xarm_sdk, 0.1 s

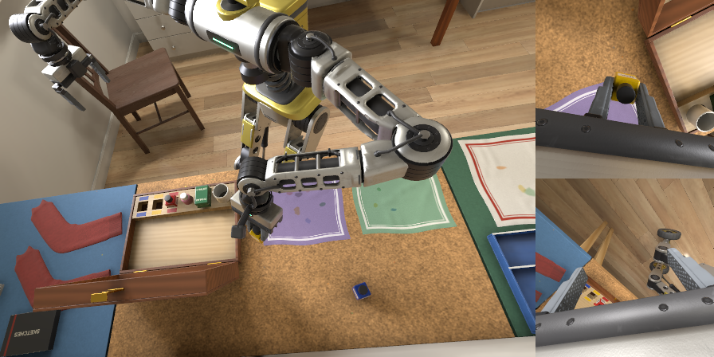R 400 -340 271, 0 0 -100, -95 -31 0, 110. L 381 308 137, 26 3 -97, 13 -99 0, 31. Base. Camera 451 545 793, -26 -42 -87, -66 73 -16
right.set_servo_cartesian([400.2, -339.9, 270.5, 179.9, 0.1, -71.8])
right.set_gripper_position(850)
left.set_servo_cartesian([381.1, 307.6, 136.9, -180.0, -15.1, 7.3])
left.set_gripper_position(239)
base.move(0.0, 0.0, 0.0)

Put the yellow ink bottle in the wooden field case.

right.set_servo_cartesian([400.2, -340.0, 270.3, 179.9, 0.2, -71.8])
left.set_servo_cartesian([399.6, 257.6, 138.4, -180.3, -14.9, 0.2])
left.set_gripper_position(170)
base.move(0.0, -0.1, 0.0)
